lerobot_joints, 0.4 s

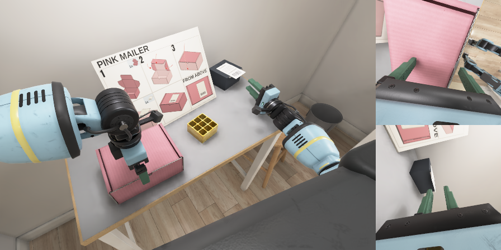R joints 36 36 -4 68 -21 17 -36, 648 -498 892, 99 8 6, -7 4 100, 28. L joints 110 13 -102 95 -94 78 1, 453 7 899, 2 0 -100, -99 -14 -2, 105. Torso joints 451. Base. Camera 158 -28 1363, 61 -24 -76, -36 -93 0
{"right_j1.pos": 35.8, "right_j2.pos": 36.1, "right_j3.pos": -4.3, "right_j4.pos": 67.7, "right_j5.pos": -20.6, "right_j6.pos": 17.1, "right_j7.pos": -36.0, "right_grip.pos": 25, "left_j1.pos": 109.9, "left_j2.pos": 13.2, "left_j3.pos": -102.4, "left_j4.pos": 95.0, "left_j5.pos": -93.6, "left_j6.pos": 77.5, "left_j7.pos": 0.8, "left_grip.pos": 96, "t1.pos": 451.4, "forward.pos": 0.0, "left.pos": 0.0, "turn_left.pos": 0.0}

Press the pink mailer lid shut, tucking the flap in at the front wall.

{"right_j1.pos": 42.3, "right_j2.pos": 31.8, "right_j3.pos": -4.9, "right_j4.pos": 61.4, "right_j5.pos": -21.4, "right_j6.pos": 9.3, "right_j7.pos": -36.8, "right_grip.pos": 25, "left_j1.pos": 109.2, "left_j2.pos": 13.0, "left_j3.pos": -102.5, "left_j4.pos": 94.1, "left_j5.pos": -93.0, "left_j6.pos": 77.4, "left_j7.pos": -0.1, "left_grip.pos": 95, "t1.pos": 450.8, "forward.pos": 0.0, "left.pos": -0.1, "turn_left.pos": 0.0}
